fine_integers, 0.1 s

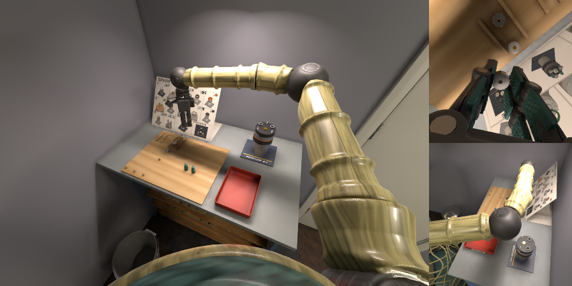R 849 -35 1019, 1 0 -100, 100 -8 1, 21. Base. Head -13 43. Camera 132 -19 1522, 71 -16 -68, -23 -97 0
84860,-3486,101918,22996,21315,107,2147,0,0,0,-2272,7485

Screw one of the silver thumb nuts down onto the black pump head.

82063,-8617,103789,19402,24680,-67,1261,1,0,2,-2265,7484
